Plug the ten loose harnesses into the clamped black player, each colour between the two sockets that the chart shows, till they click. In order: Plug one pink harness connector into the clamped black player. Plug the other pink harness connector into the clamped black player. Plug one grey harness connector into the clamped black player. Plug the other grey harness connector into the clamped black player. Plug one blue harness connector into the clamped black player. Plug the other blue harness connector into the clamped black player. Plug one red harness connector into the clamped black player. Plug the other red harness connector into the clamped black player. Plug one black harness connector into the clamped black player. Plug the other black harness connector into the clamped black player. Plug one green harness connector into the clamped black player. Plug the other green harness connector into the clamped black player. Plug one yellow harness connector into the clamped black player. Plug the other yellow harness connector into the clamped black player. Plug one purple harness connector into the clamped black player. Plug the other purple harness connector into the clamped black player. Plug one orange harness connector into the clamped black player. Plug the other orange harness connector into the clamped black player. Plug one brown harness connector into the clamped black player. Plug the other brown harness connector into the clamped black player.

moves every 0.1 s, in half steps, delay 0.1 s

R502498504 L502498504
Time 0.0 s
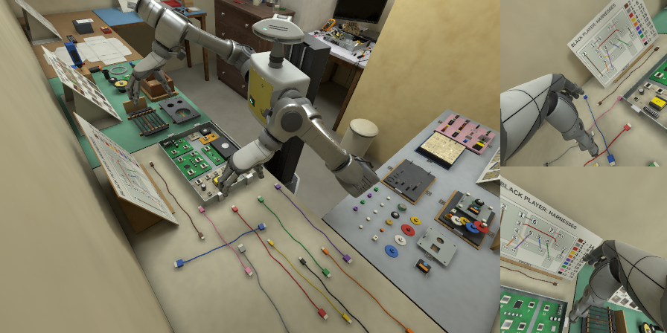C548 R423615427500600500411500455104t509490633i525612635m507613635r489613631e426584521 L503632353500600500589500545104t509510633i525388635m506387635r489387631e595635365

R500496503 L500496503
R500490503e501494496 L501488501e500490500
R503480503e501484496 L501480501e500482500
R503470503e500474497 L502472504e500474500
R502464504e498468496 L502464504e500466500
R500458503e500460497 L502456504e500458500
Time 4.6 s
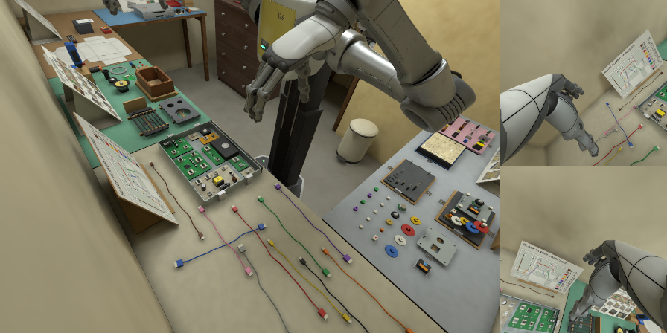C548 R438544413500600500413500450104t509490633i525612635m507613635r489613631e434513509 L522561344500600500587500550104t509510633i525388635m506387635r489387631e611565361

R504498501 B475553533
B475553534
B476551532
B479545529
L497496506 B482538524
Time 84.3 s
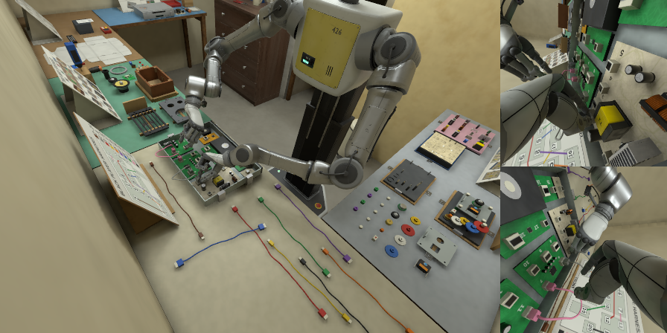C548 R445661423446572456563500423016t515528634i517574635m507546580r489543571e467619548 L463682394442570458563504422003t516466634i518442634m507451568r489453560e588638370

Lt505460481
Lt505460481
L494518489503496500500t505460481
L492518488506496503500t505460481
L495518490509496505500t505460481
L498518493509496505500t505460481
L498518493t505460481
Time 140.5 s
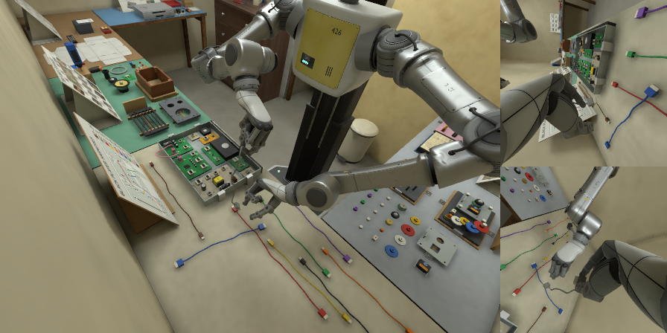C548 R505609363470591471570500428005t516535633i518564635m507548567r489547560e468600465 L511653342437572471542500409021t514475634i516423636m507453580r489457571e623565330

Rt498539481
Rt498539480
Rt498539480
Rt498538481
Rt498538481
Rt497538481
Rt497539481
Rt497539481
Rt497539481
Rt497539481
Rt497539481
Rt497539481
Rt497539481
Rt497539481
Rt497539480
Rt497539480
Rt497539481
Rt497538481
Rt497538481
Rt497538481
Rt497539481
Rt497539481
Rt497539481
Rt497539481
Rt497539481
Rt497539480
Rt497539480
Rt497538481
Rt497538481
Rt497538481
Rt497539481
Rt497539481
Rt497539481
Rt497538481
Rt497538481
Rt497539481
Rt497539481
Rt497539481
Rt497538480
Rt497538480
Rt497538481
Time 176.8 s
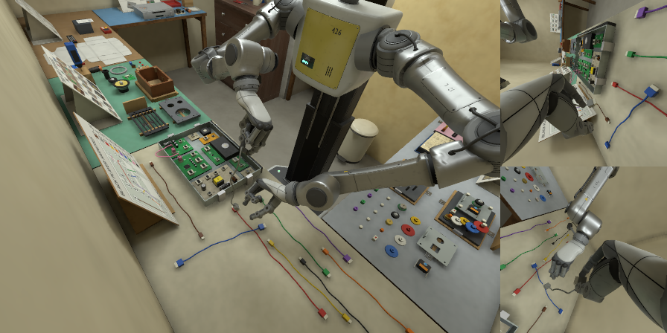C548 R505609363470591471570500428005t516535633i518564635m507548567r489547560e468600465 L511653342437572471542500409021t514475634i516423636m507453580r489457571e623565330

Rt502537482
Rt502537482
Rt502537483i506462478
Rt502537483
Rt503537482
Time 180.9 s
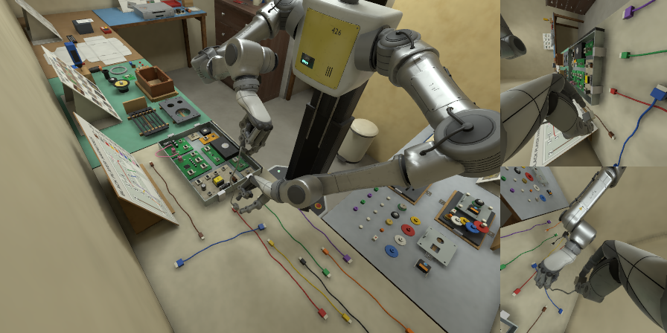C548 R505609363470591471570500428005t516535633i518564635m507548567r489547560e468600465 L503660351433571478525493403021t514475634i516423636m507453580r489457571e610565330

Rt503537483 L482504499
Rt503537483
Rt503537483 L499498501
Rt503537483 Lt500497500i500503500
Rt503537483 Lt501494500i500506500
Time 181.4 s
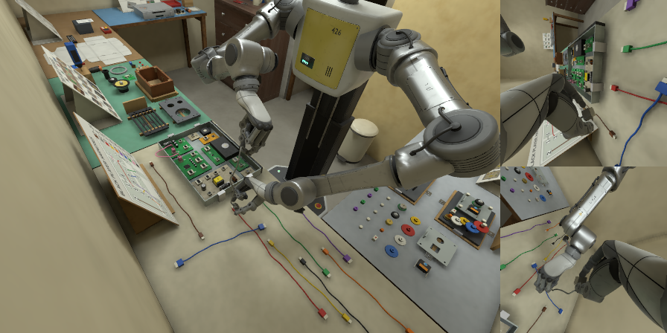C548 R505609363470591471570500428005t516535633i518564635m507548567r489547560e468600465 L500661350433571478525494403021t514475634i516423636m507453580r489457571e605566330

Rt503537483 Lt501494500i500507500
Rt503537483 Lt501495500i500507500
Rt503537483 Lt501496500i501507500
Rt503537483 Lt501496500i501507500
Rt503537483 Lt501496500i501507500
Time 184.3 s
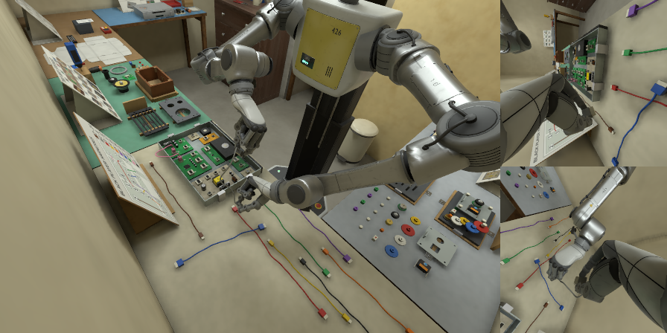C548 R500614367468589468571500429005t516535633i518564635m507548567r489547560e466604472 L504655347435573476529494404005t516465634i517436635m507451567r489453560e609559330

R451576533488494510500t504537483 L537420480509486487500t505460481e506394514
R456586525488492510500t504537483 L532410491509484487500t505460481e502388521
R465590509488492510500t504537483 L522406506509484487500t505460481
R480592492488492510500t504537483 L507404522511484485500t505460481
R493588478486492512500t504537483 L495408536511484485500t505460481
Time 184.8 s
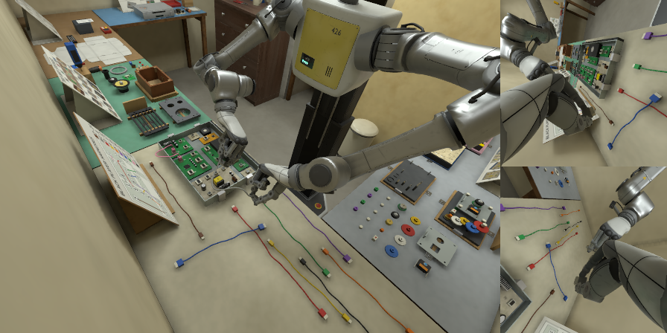C548 R488635372463582456575499434005t516535633i518564635m507548567r489547560e465617489 L514635343447581475540498409005t516465634i517436635m507451567r489453560e614534334

R505578464488492510500t504537483 L484418547508484485500t505460481
R514566458489494509500t504537483 L477430555506486487500t505460481
R519552452489494509500t504537483 L471440558507488490500t505460481
R522542455490494508500t504537483 L471452555505490491500t505460481
R522530461492496506500t504537483 L475464548504492493500t505460481
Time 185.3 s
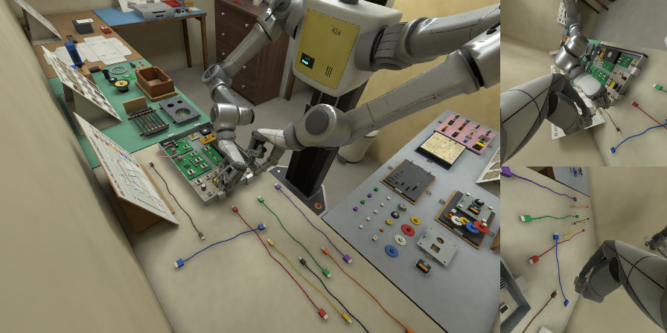C548 R489654362460574446580500440005t516535633i518564635m507548567r489547560e474626487 L510615355459588475553500415005t516465634i517436635m507451567r489453560e609514342

R518522468493498505500t504537483 L481474542505494494500t505460481
R513514477494498503500t504537483 L484482532t505460481
R511508485497498503500t504537483 L490486523501498499500t505460481
Rt504537483 Lt505460481
Rt504537483 Lt505460481
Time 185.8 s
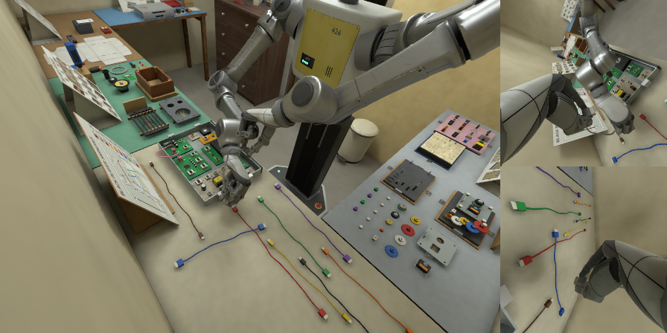C548 R493661353458570442581500442005t516535633i518564635m507548567r489547560e480629482 L505609364465590476557500418005t516465634i517436635m507451567r489453560e603508346

Rt504537483 Lt505460481
Rt504537483 Lt505460481
Rt504537483 Lt505460481
Rt504537483 Lt505460481
Rt504537483 Lt505460481
R499498504t504537483 Lt505460481
Rt504537483 Lt505460481
Rt504537483 Lt505460481
Rt504537483 Lt505460481
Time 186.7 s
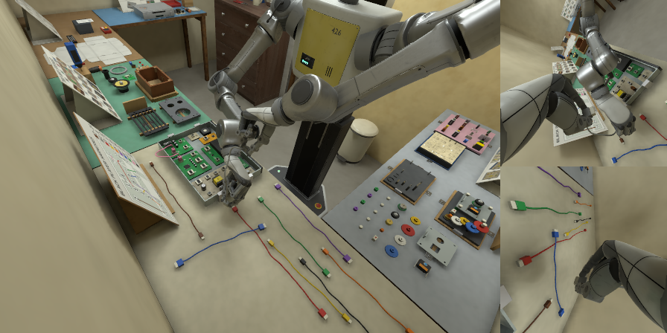C548 R493661353458570442581500442005t516535633i518564635m507548567r489547560e480629482 L505609364465591476557500418005t516465634i517436635m507451567r489453560e603508346

Rt504537483 Lt505460481
Rt503532486i505467482 Lt505460481
Rt501514496i502485495 Lt505460481
Rt500499500i499500500 Lt505460481
Ri500501500 Lt505460481
Ri500501500 Lt505460481
Rt500500499 Lt505460481
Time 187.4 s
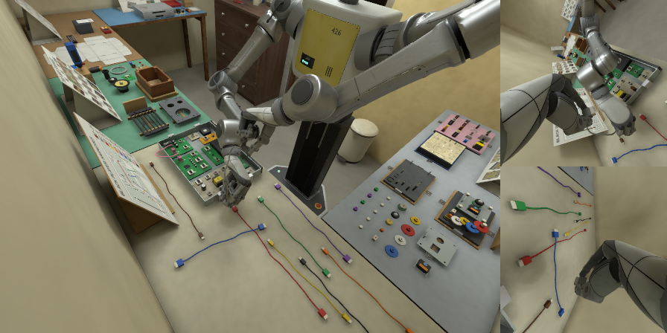C548 R493661353458570442581500442009t516532634i518566636m507548567r489547560e480629482 L505609364465591476557500418005t516465634i517436635m507451567r489453560e603508346

Rt500499500i500501500 Lt505460481
Rt499495500i499506499m500499503r500499502 Lt505460481
Rt499491500i499511499m500499506r500498506 Lt505460481
Rt499493501i499508500m500499506r500497507 Lt505460481
Rt499497501m499500507r500498507 Lt505460481
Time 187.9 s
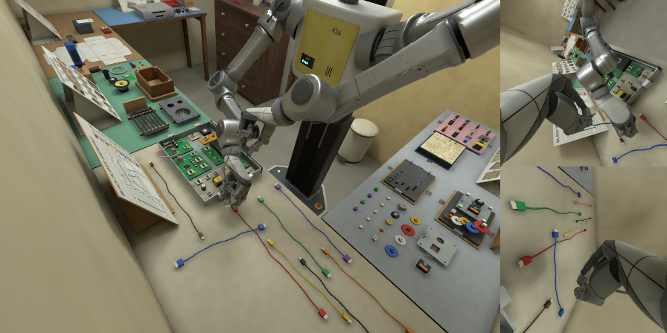C548 R493661353458570442581500442019t515526633i517575635m507547572r489545564e480629482 L505609364465591476557500418005t516465634i517436635m507451567r489453560e603508346

Rm499500506r500499505 Lt505460481
Rt500501500m500500505 Lt505460481
R506496511r500500502 Lt505460481
R514494521m500500502 Lt505460481
R520490534 Lt505460481
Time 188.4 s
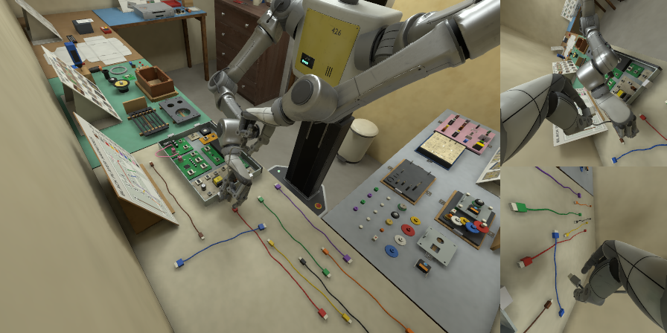C548 R494660355458570442581500442021t514524634i517577635m507547579r489543571e480630482 L505609364465591476557500418005t516465634i517436635m507451567r489453560e603508346

R523484546 Lt505460481
R517478556 Lt505460481
R506470562e488506546 Lt505460481
R480470560501500499500e474492546 Lt505460481
R456472552503500497500e460474544 Lt505460481
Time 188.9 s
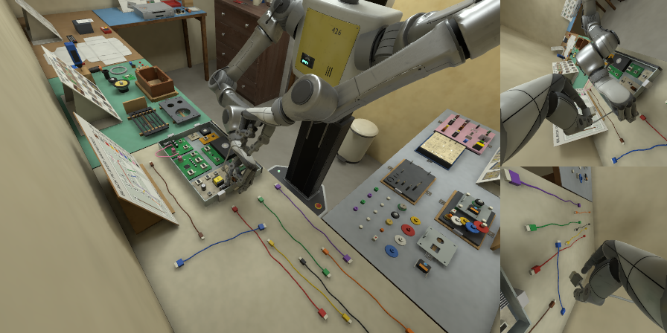C548 R497655368458570441581500442021t514525634i517577635m507547580r489543571e478633492 L505609364465591476557500418005t516465634i517436635m507451567r489453560e603508346

R439484537503500497500e455464535 Lt505460481
R437492521503500497500e460464523 Lt505460481
R457498509e473476508 Lt505460480
R483496504e489488501 Lt505460480
Re497496497 Lt505460481
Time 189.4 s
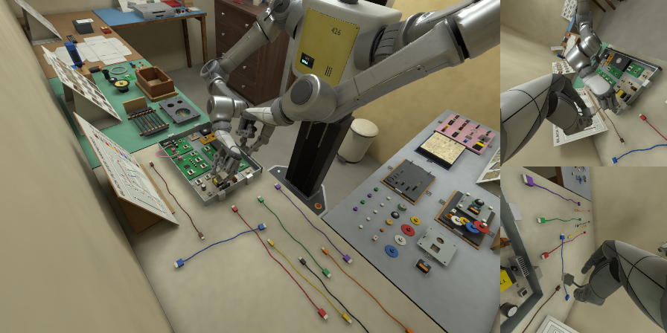C548 R484653374460572443581499442021t514525634i517577635m507547580r489543571e469626501 L505609364465591476557500418005t516465634i517436635m507451567r489453560e603508346

Lt505460481
Lt505460481
Lt505460480
Lt505460480
R500498503 Lt505460481
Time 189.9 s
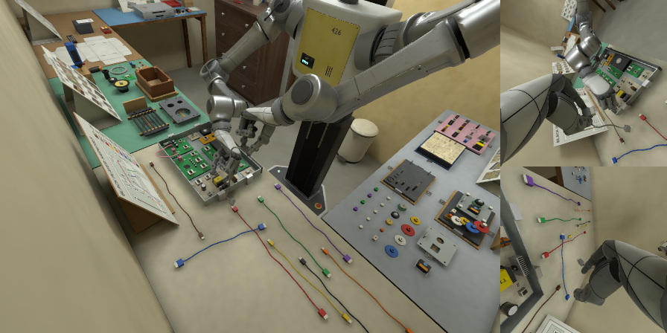C548 R484652374460572443581499442021t514525634i517577635m507547580r489543571e469626501 L505609364465591476557500418005t516465634i517436635m507451567r489453560e603508346

Lt505460481
Lt505460481
Lt505460480
Lt505460480
Lt505460481
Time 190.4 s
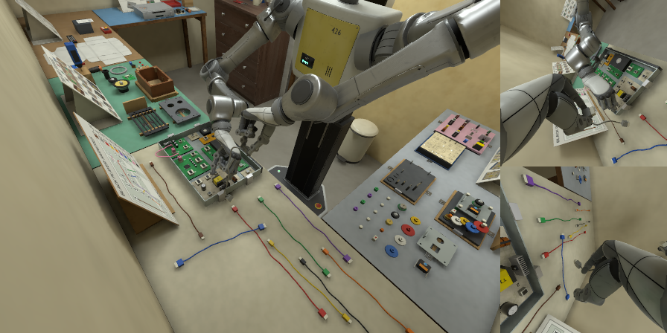C548 R484652374460572443581500442021t514525634i517577635m507547580r489543571e469626501 L505609364465591476557500418005t516465634i517436635m507451567r489453560e603508346

Lt505460481
Lt505460481
Lt505460480
Lt505460480
Lt505460481
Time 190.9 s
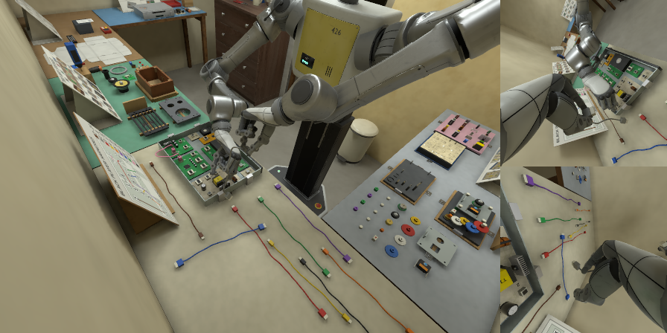C548 R484652374460572443581500442021t514525634i517577635m507547580r489543571e469626501 L505609364465591476557500418005t516465634i517436635m507451567r489453560e603508346

Lt505460481
Lt505460480
Lt505460480
Lt505460481
Lt505460481
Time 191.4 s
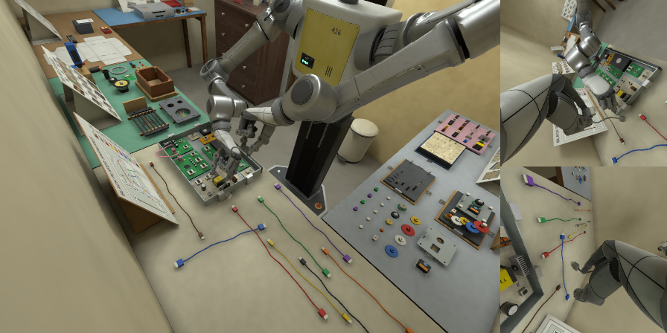C548 R484652374460572443581500442021t514525634i517577635m507547580r489543571e469626501 L505609364465591476557500418005t516465634i517436635m507451567r489453560e603508346

Lt505460480
Lt505460480
Lt505460480
Lt505460481
Lt505460481
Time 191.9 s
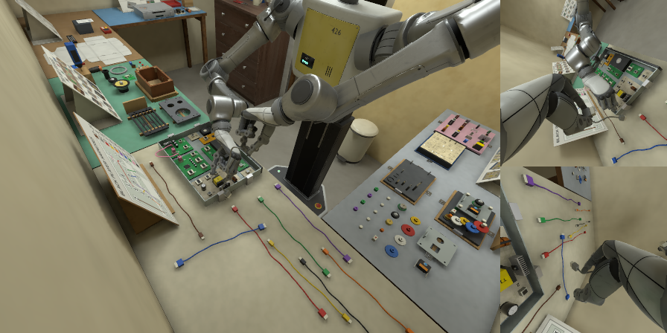C548 R484652374460572443581500442021t514525634i517577635m507547580r489543571e469626501 L505609364465591476557500418005t516465634i517436635m507451567r489453560e603508346

Lt505460481
Lt505460480
Lt505460480
Lt505460481
Lt505460481
Lt505460480
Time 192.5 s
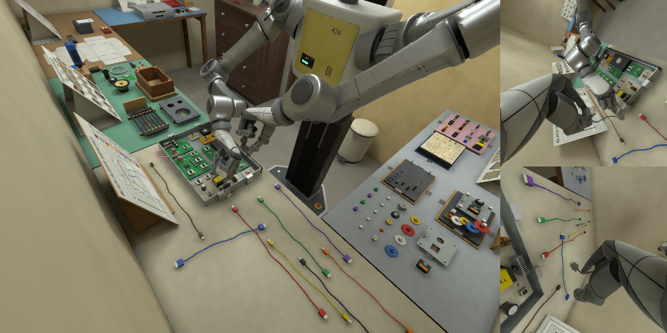C548 R484652374460572443581500442021t514525634i517577635m507547580r489543571e469626501 L505609364465591476557500418005t516465634i517436635m507451567r489453560e603508346

Lt505460480
Lt505460481
Lt505460481
Lt505460480
Lt505460480
Lt505460481
Lt505460481
Lt505460480
Lt505460480
Lt505460480
Lt505460481
Lt505460481
Lt505460480
Lt505460480
Lt505460480
R500500503497496500500 L500498503500502500500t505460481
R502500504491490498500 L501498501500504500500t505460481
R502500507488488495500 L492490500500508503500t505460480e486500501
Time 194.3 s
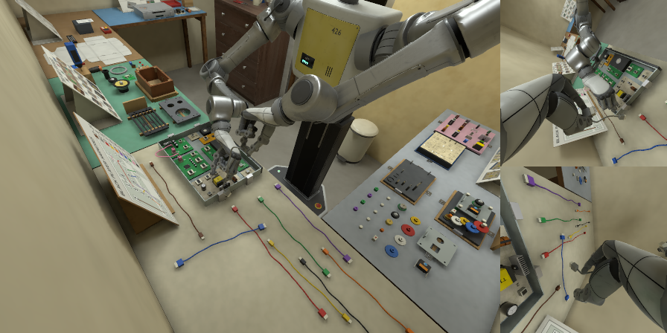C548 R484653374461571441583499444021t514525634i517577635m507547580r489543571e469626501 L505609364465591476556500417005t516465634i517436635m507451567r489453560e603508346

R500500508487488496500 L490490499500514503500t505460480e497524486
R502502507489488498500 L504502493499518499500t505460480e503536479
R503502506487486496500 L512510487500524497500t505460481e496530483
R503500503487486496500 L506502484501528499500t505460481e488522489
R503502506487486496500 L499498486501532499500t505460480e483524489
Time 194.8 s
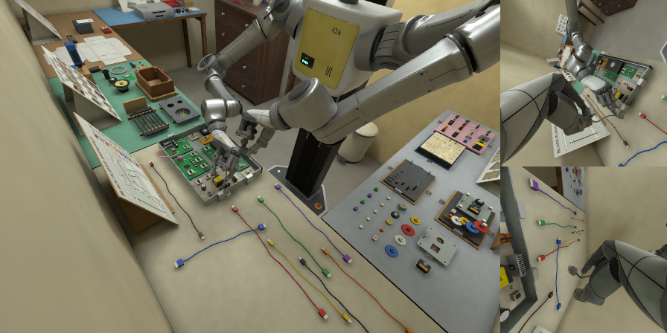C548 R485653375471564429588490454021t514525634i517577635m507547580r489543571e465623506 L504609362461590482542500409005t516465634i517436635m507451567r489453560e603512344

R502502507487486496500 L497498486501536499500t505460480e478530488
R502500507487486496500 L495498485500540500500t505460480e474538484
R503502506487486496500 L494500483500540500500t505460481e472544483
R502500504487486496500e460428485 L492500485500540500500t505460481e468548484
R500502506487486496500e468442484 L491498486501538499500t505460480e464550486
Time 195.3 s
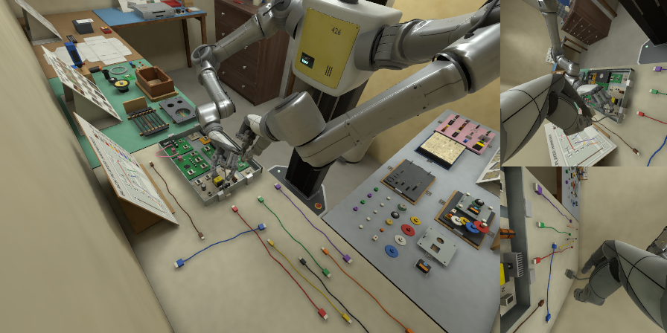C548 R486654375482556419593482467021t514525634i517577635m507547580r489543571e459614508 L503609358458590496509500400005t516465634i517436635m507451567r489453560e599519340

R500500506487486496500 L491498486501538499500t505460480e460546490
R506498505487486496500 L490498488500536500500t505460480e457542493
R509498505488484495500 L490498491500532500500t505460481e459536498
R506500505488484495500 L491498495500526500500t505460481
R503500506487486496500 L493498496500522500500t505460480
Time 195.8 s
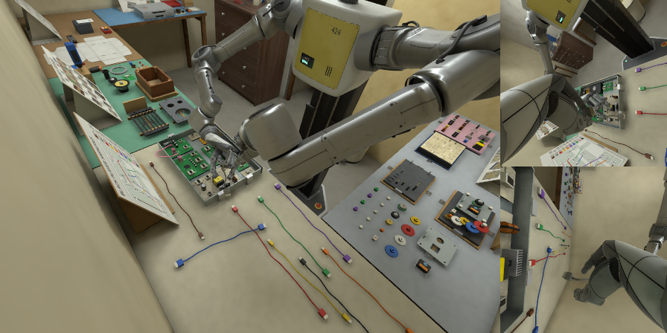C548 R486654375495546412595476482021t514525634i517577635m507547580r489543571e460615509 L501609354459590510477500403005t516465634i517436635m507451567r489453560e591530338

R502500504487486496500 L494498497500516500500t505460480
R502502504487486496500 L496498499499510499500t505460480
R503500503489488498500 L499498501499506499500t505460480
R503498503493494499500 Lt505460480
L501498501t505460481
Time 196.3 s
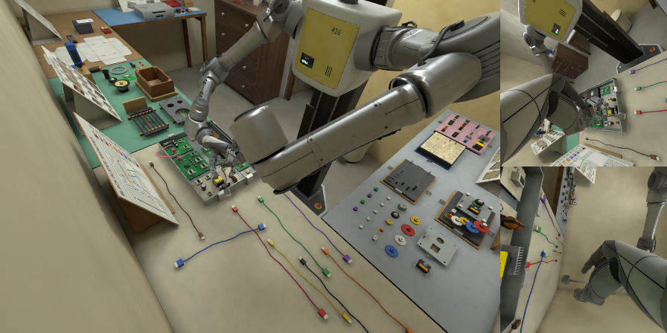C548 R487654376507536407596472496021t514525634i517577635m507547580r489543571e469627508 L499609353460591515466500406005t516465634i517436635m507451567r489453560e586532339

Lt505460481
Lt505460480
R500500503 Lt505460480
Lt505460480
Lt505460481
Lt505460481
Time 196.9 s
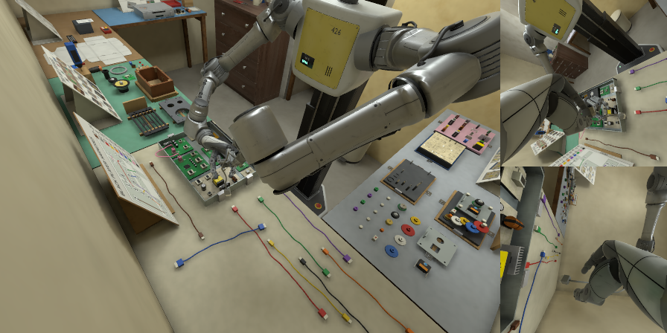C548 R487654376507536407596472496021t514525634i517577635m507547580r489543571e469627508 L499609353461591515466500406005t516465634i517436635m507451567r489453560e585532339

Lt505460480
Lt505460480
Lt505460480
R501498501 Lt505460481
R507512498500498500500 Lt505460481
R514528494501494501500 Lt505460480
R518534486501492501500 Lt505460480
R517532478500494503500e515508457 Lt505460480
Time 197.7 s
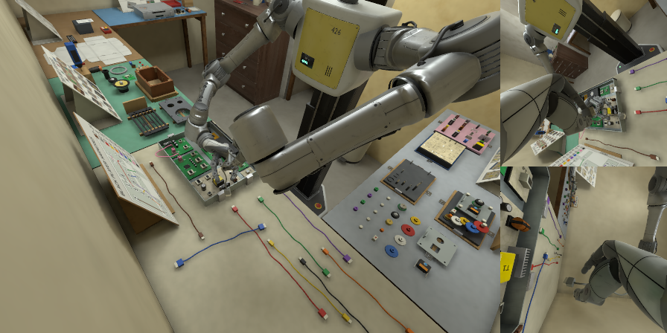C548 R489659374510536407596472499021t514525634i517577635m507547580r489543571e471630505 L499609353460591515466500406005t516465634i517436635m507451567r489453560e585532339

R514522472499496501500e512502454 Lt505460481
R509508470500498500500e509498457 Lt505460481
R503498476 Lt505460480
R501496482 Lt505460480
R500498492 Lt505460480
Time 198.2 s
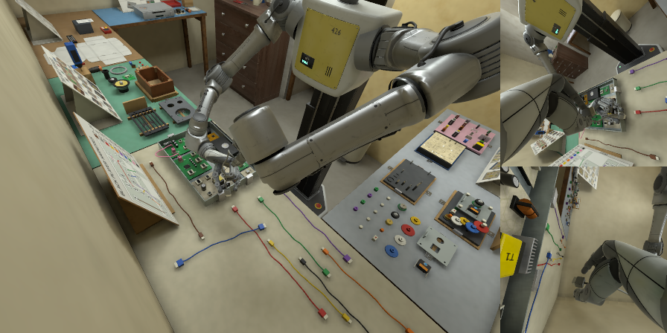C548 R491662367512536408596473501021t514525634i517577635m507547580r489543571e473630497 L499609353460591515466500406005t516465634i517436635m507451567r489453560e585532339

Lt505460480
Lt505460481
R500496503t500501500 Lt505460481
Rt501504500i500496500 Lt505460480
Rt501505500 Lt505460480
Rt501505500i500495500 Lt505460480
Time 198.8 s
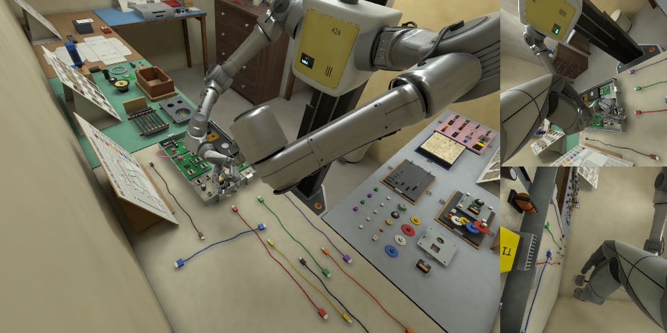C548 R491662366511536408596473501016t515528634i517574635m507547580r489543571e474629495 L499609353460591515466500406005t516465634i517436635m507451567r489453560e585532339

Rt501504500i500495500 Lt505460480
Rt501504500i500495500 Lt505460480
Ri500495500 Lt505460480
Rt501503500i500495500 Lt505460481
Rt501504500i500495500 Lt505460481
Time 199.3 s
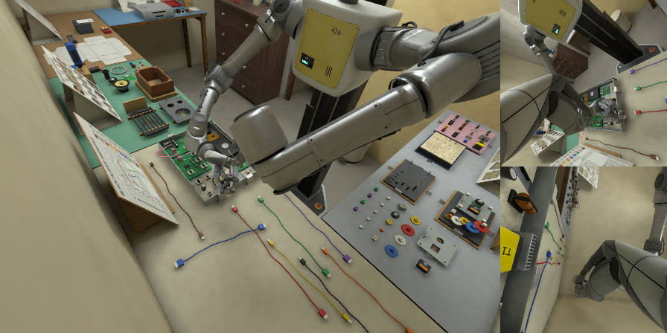C548 R491662366511536408596473501008t516533634i517568636m507547580r489543571e474629495 L499609353460591515466500406005t516465634i517436635m507451567r489453560e585532339

Rt500503499i500495499 Lt505460480
Rt502519493i503481492m500500498r500500498 Lt505460480
Rt504533486i506467484m500500496r500500497 Lt505460480
Rt505540480i508463479r500500497 Lt505460480
Rt505539481i507464480m500500497r500500497 Lt505460481
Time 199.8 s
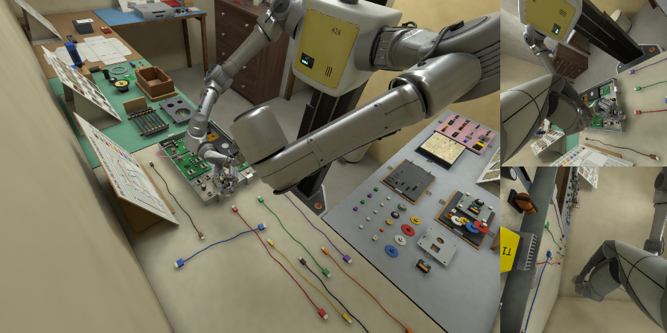C548 R491662366511536408596473501005t516535634i517564635m507547577r489544569e474629495 L499609353460591515466500406005t516465634i517436635m507451567r489453560e585532339

Rt505539481i507463480m500500497r500500497 Lt505460481
Rt505539481m500500497r500500497 Lt505460480
Rt504539481m500500497r500500497 Lt505460480
Rt504538481m500500497r500501497 Lt505460480
Rt504538481m500500497r500501497 Lt505460480
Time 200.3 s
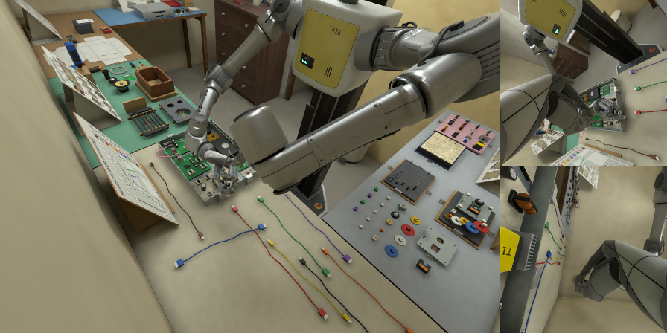C548 R491662366511536408596473501004t516536634i517565635m507547572r489544564e474629495 L499609353460591515466500406005t516465634i517436635m507451567r489453560e585532339

R500496503504504501500t504538481m500500497 L504498504t505460480
R500492503510512504500t504538481i507462479m500500497r500501498 L504498504499496501500t505460480
R501488501512516505500t504538481m500501497 L506498505499490501500t505460481
R500488503512516505500t504538481r500501499 L508498510500484500500t505460481
R500490503512514505500t504538481r500501499 L510498512501478501500t505460480
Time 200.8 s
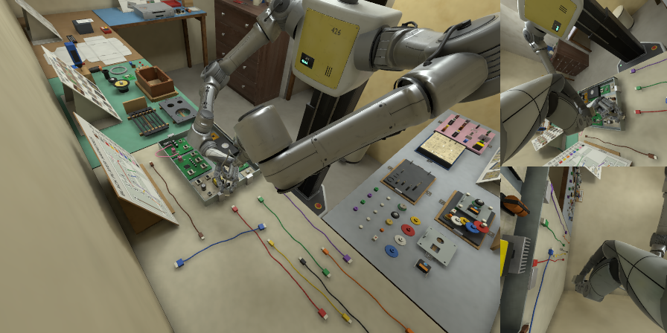C548 R491661366501544410596476489004t516536633i518565635m507548568r489546561e469625498 L500609354459591512472500404005t516465634i517436635m507451567r489453560e589531338

R501488501512514505500t504538481 L510498512501474501500t505460480
R501490501513516504500t504538481e460442493 L512496514500470500500t505460480
R499490501511516502500t504538481e455426484 L512496516500466500500t505460480
R499490501510514504500t504538482e459424479 L511498518500466500500t505460480
R500490503510512504500t504538482e480458487 L509498517500468500500t505460480
